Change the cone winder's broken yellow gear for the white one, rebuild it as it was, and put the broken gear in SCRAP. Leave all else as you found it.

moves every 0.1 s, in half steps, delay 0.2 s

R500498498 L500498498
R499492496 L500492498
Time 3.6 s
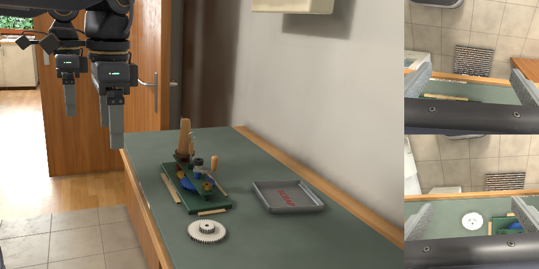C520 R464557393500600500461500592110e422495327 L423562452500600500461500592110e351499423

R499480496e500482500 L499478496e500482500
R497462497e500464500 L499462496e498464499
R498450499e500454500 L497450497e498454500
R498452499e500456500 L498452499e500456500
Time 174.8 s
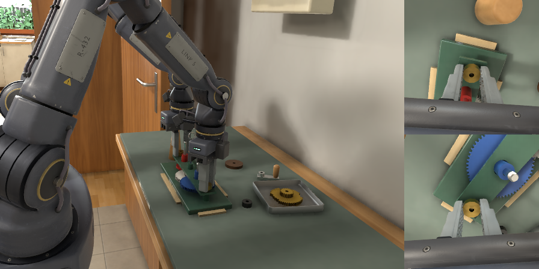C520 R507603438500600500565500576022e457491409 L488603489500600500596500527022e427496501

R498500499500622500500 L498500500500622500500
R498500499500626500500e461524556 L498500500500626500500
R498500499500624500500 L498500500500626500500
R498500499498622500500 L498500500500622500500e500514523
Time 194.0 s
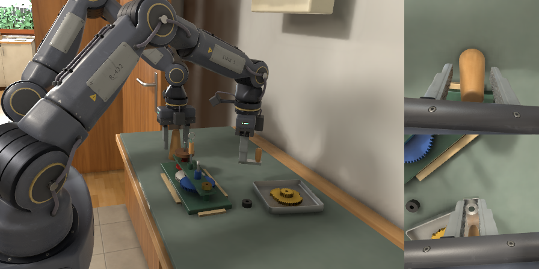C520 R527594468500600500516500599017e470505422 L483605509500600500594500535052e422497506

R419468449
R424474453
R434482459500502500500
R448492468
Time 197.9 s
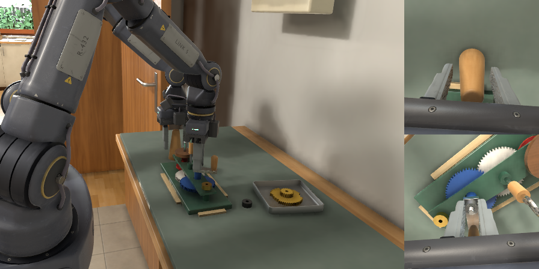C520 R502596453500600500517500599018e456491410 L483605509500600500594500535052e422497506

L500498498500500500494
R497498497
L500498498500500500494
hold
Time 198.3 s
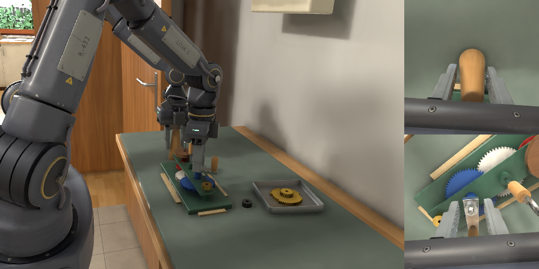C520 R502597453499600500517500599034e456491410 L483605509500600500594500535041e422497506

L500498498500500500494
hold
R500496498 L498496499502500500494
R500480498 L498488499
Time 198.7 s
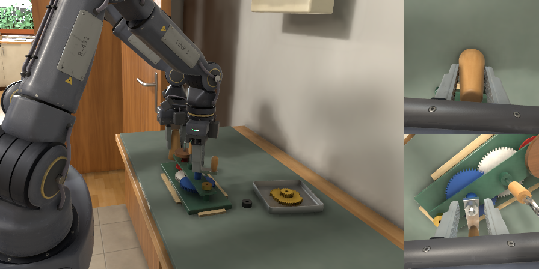C520 R502597453499600500517500599034e456491410 L483605509500600500594500535034e422497506

R501462498501494498503 L499472496500500500500
R511452493501466498500 L505446486
R521452486500434500500e517492469 L507424471
R535462483500416500500 L514414449
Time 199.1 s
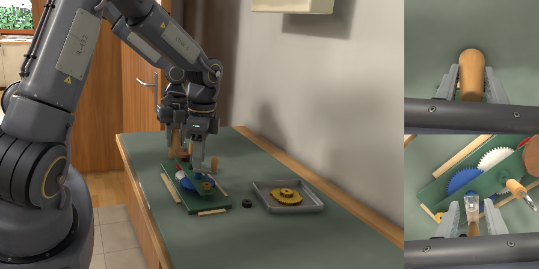C520 R502592453500600500513500599034e455489406 L483601508500600500594500535034e419495505

R543476481500414500500 L521418429
R546490478500414500500 L524428417
R547498475500414500500 L526442415
R550504477500410500500 L523458420
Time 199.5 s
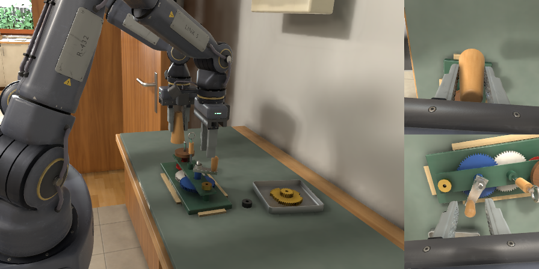C520 R510585449500600500456500590037e462489400 L486584497500600500594500535034e416491499

R550510477500412500500 L518478433
R550520477500412500500 L513494453
R548528477500414500500 L507508471
R546540478500412500500 L503510487
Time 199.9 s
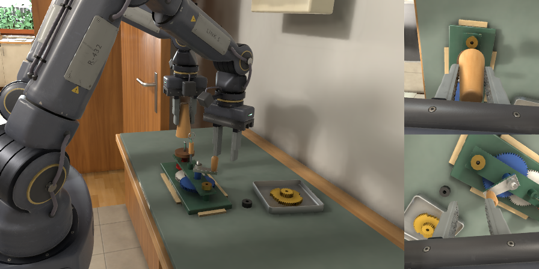C520 R521586444500600500411500545037e472492395 L491577482500600500594500535034e419490495

R543552481500416498500
R533560483501426498500
R520562489502440500500e536530505
R511554493500458500500
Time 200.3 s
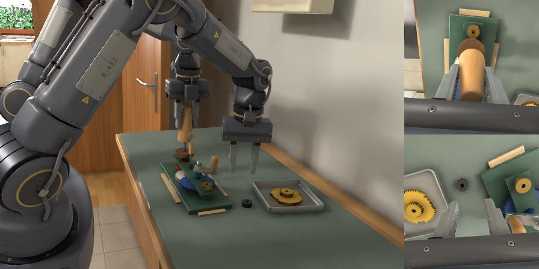C520 R530596440500600500401500485037e482498393 L492579479500600500594500535034e421490494

R503540497500476500500
R500520500500488500500
R498506499
hold
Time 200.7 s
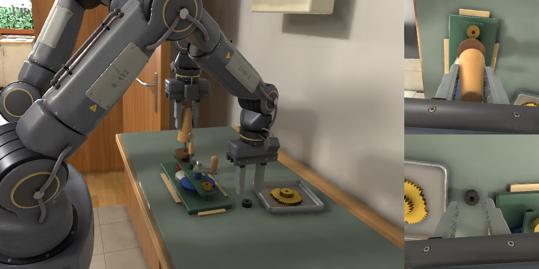C520 R533607439500600500409500459037e487502395 L492579479500600500594500535034e421490494

hold
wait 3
L496498501
hold
hold
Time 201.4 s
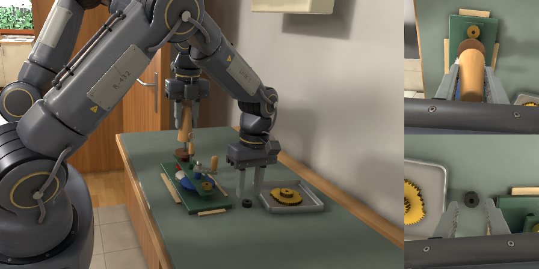C520 R533607439500600500409500458037e487502395 L492579479500600500594500535034e420490495

hold
R498514500 L500502498
R498530500 L500506498
R498534499 L498508499
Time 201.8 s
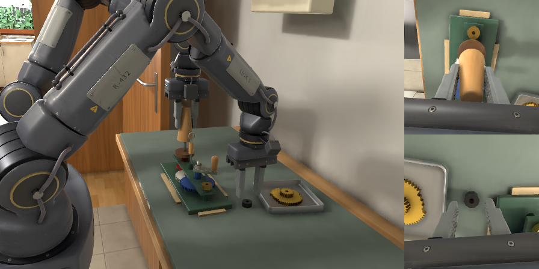C520 R533607439500600500409500458037e487503395 L492579480500600500594500535034e420490495

R498526499 L498506499
R498514499 L498506499
L498510499
L498520500
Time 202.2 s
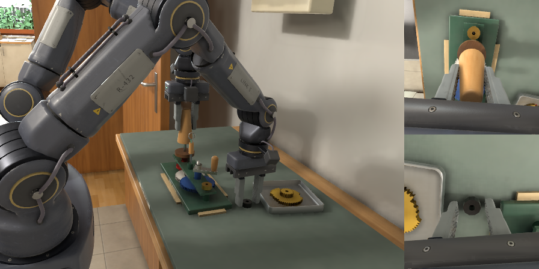C520 R532613439500600500409499458037e489505397 L492580479500600500594500535034e421491495

L498530500
L498530499
L498522499
L498512499
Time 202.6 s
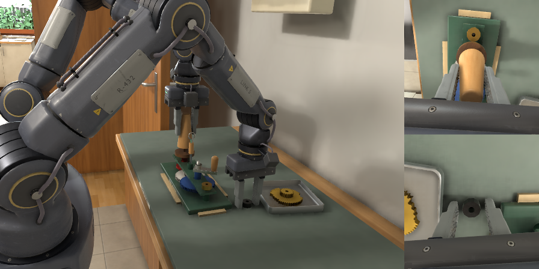C520 R533614439500600500409500458037e489505397 L492585479500600500594500535034e423492495

hold
hold
R498500500500500498494 L498502499500500500518
hold
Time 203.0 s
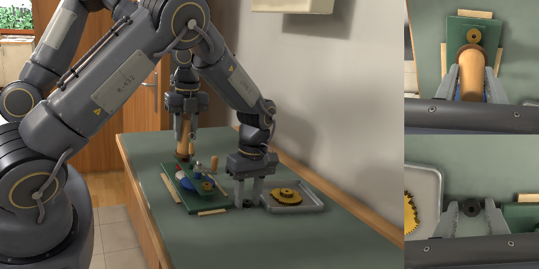C520 R533614439500600500409500458037e489505397 L492587479500600500594500535034e424492495

hold
hold
R500498498500500500494
hold
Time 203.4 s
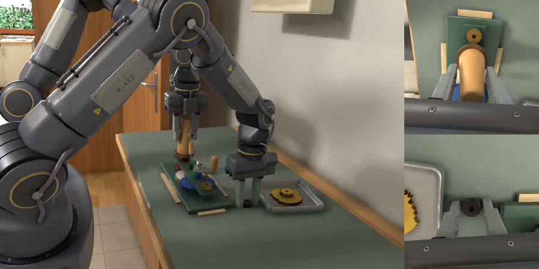C520 R533614439500600500409500458031e489505397 L492588479500600500594500535052e424492495

R498498499502500500494
hold
R498498499500500500494
hold
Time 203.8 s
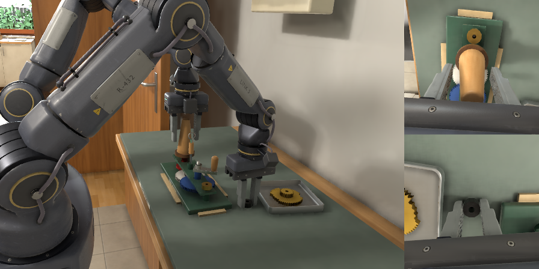C520 R533614439501600500409501458023e489505396 L491588479500600500594500535052e424492495

R498492500 L500486500
R498482500 L500464500
R496460501500488500500 L498436499
R490434502500466500500 L498410499
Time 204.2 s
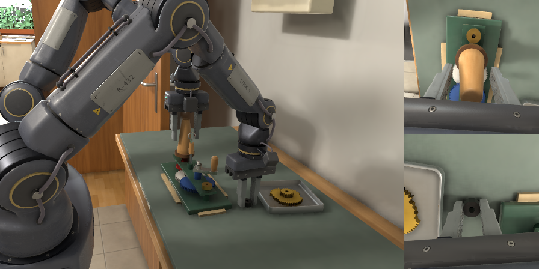C520 R533612439500600500409500458022e488504396 L492585480500600500594500535052e423492495

R479418507500442500500 L489412507500500500508
R466414513500420500500 L476430520
R455426518500410500500 L458460540
R450438521500406500500 L444478556
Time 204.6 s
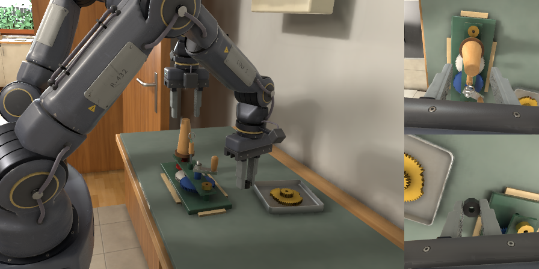C520 R529597441500600500431500427022e484499390 L490568481500600500594500535052e415489495

R448454522500406500500 L436494564
R446462522500404500500 L434504564
R446472522500408502500 L442512556
R446478522500406502500 L454516545
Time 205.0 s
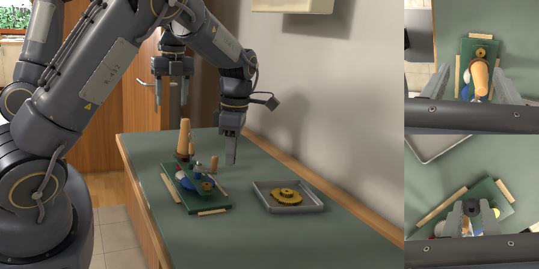C520 R518586446501600500494500400022e480495384 L477566494500600500594500535060e402486497

R447486520500406500500 L467520531
R447494520500404500500e498498500 L478522520
R455504518500406500500 L488518509
R461516516500404502500
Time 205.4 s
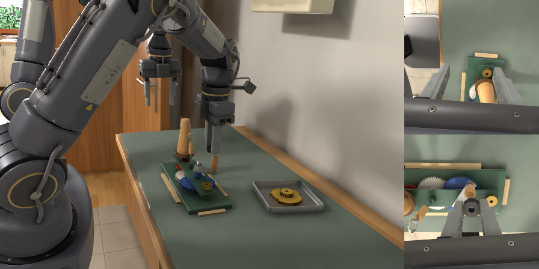C520 R507583450500600500558500419022e480495383 L470570502500600500594500535060e396486497

R473524509500428502500
R486524503502466500500
R496520499502490500500
R500514498
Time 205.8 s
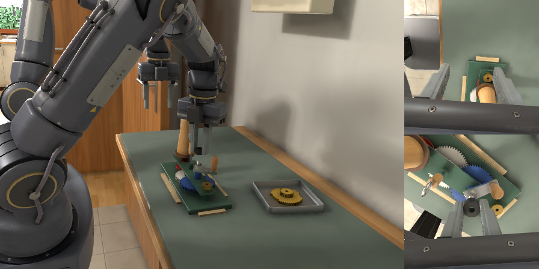C520 R502587453499600500590501457022e483497384 L470572502500600500594500535060e396486497

R500510498
hold
hold
hold
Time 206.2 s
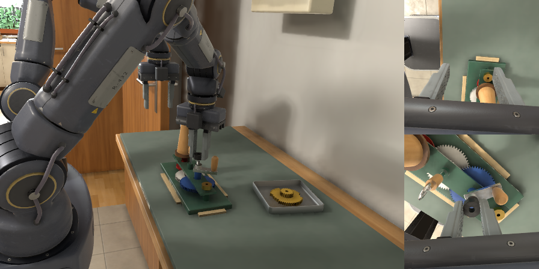C520 R502590453499600501591501457022e483497384 L470572502500600500594500535060e396486497

R500500498500500498500
R500504498
R498506499
R498508499
R500508498
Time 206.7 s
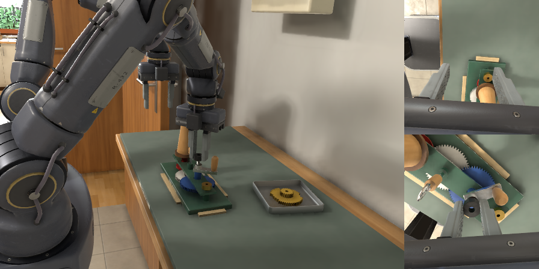C520 R502591453500600500591500457022e483497385 L470572502500600500594500535060e396486497

R500508498
R500506498
R498504499500508500500
R498500500500548500500
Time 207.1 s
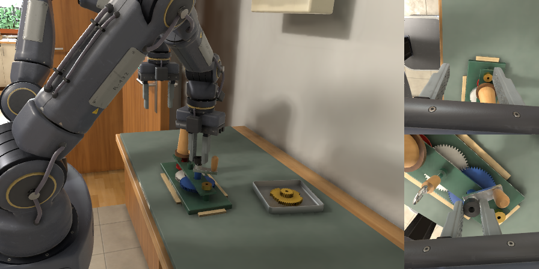C520 R502593453500600500590500457022e484498385 L470572502500600500594500535060e396486497

R498500500498594500500
R498500500498620500500
R498500500500626500500
R498500500500626500500
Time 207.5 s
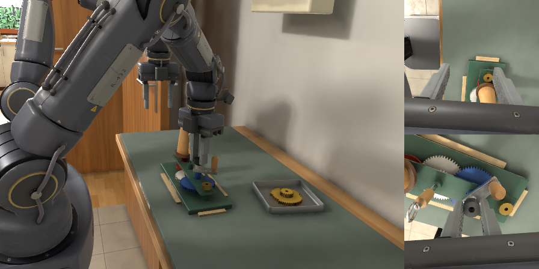C520 R502593453500600500555500416022e481496387 L470572502500600500594500535060e396486497

R498500500500626500500
R498500500500624500500e469488524
R498500500500626500500
R498500500500622500500
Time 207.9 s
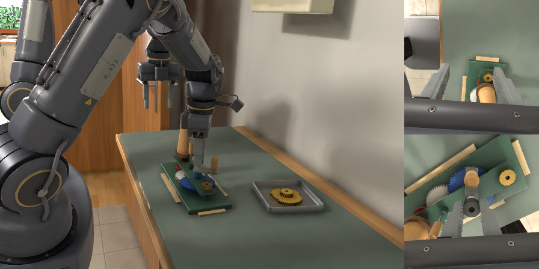C520 R502593453500600500468500405022e475493391 L470572502500600500594500535060e396486497

R498500500500626500500
R498500500500624500500
R498500500500624500500
R498500500500624500500e468494529
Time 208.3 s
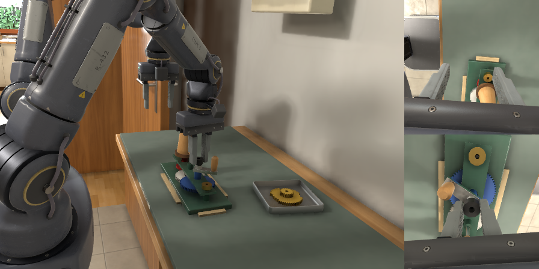C520 R502593453500600500406500466022e469491396 L470572502500600500594500535060e396486497

R498500500500624500500
R498500500502622500500
R498500500502622500500
R498500500500624500500
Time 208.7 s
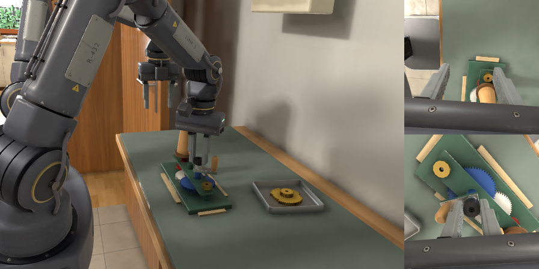C520 R502593453500600500415500552022e463490401 L470572502500600500594500535060e396486497

R498500500500624500500e464502536
R498500500502624500500
R498500500502624500500
R498500500500622500500
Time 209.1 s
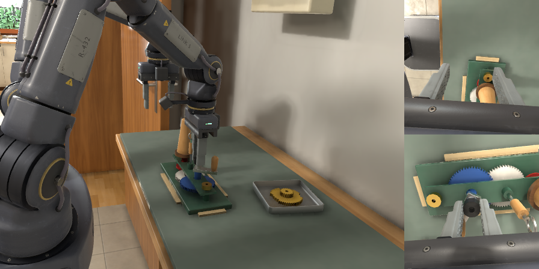C520 R502593453500600500488500599022e455490407 L470572502500600500594500535060e396486497

R498500500500624500500
R498500500500622500500e459514543
R498500500500622500500
R498500500500624498500
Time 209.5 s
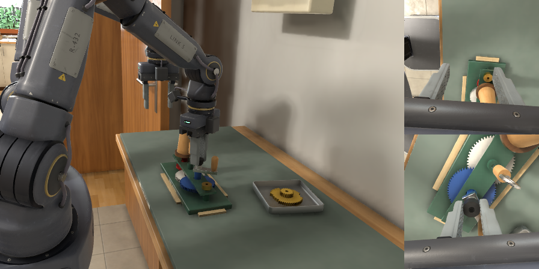C520 R502593453499600500569501572022e448492415 L470572502500600500594500535060e396486497

R498500500500622498500
R498500500500622500500
R498500500500626500500
R498500500500624498500
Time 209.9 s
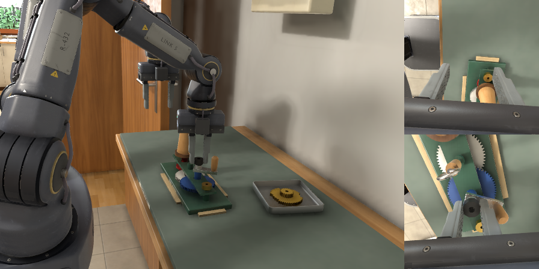C520 R502593453500600500600500490022e440496423 L470572502500600500594500535060e396486497

R498500500500614500500
R498500500500572500500
hold
R498500500500504500500
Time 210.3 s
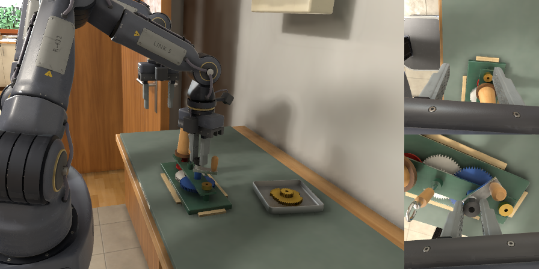C520 R502593453500600500566500425022e434501430 L470572502500600500594500535060e396486497

hold
R498500500500500500510
R498500500500498500509
hold
hold
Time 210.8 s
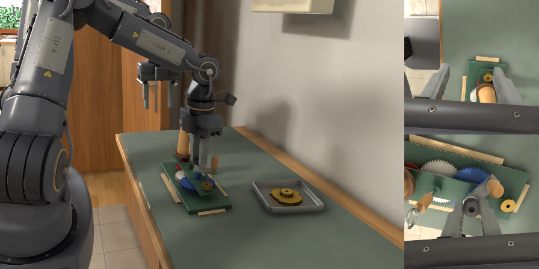C520 R502593453500600500564500423022e434501431 L470572502500600500594500535060e396486497

hold
hold
R499500496500492500500
R499500496500450500500
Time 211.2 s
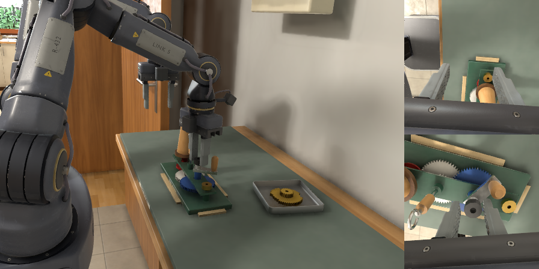C520 R502593453500600500564500423031e434501431 L470572502500600500594500535060e396486497

R499498496500404500500e522478474
R499498496500382500500
R500498498500378500500
R498498499500374500500
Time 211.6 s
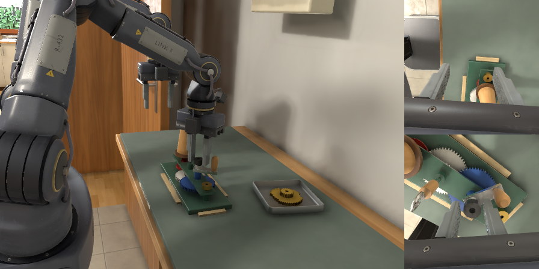C520 R502593453500600500595500469031e438497426 L470572502500600500594500535060e396486497

R500498498500378500500
R499498496500376500500
R500498498500376500500
R498498499500376502500
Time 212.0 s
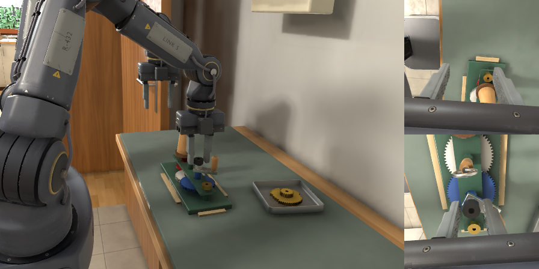C520 R502593453500600500583500556031e446492417 L470572502500600500594500535060e396486497

R498498499500376502500
R499498496502380500500e533494469
R499500496502376500500
R498500499500376500500
